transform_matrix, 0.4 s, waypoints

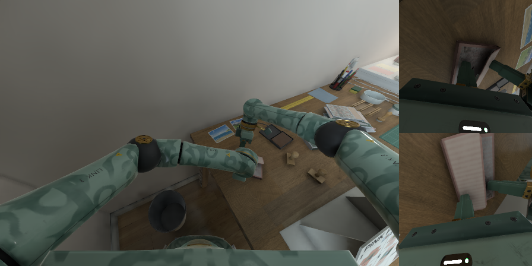R 506 -202 33, -42 12 -90, -86 26 44, 0. L 424 -181 27, 36 -23 -90, 87 -25 42, 0. Base. Head 0 50. Camera 155 0 588, 64 0 -77, 0 -100 0
right matrix: -0.284 -0.862 -0.420 0.506 -0.959 0.257 0.121 -0.202 0.004 0.437 -0.899 0.033; gripper: 0.000
left matrix: 0.324 0.873 0.365 0.424 0.940 -0.255 -0.226 -0.181 -0.104 0.416 -0.903 0.027; gripper: 0.000
base: 0.000 0.000 0.000
head: -0.001 0.873

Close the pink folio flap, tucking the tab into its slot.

right matrix: -0.282 -0.860 -0.426 0.492 -0.960 0.254 0.121 -0.198 0.004 0.443 -0.897 0.035
left matrix: 0.322 0.871 0.370 0.426 0.941 -0.253 -0.223 -0.181 -0.100 0.420 -0.902 0.024
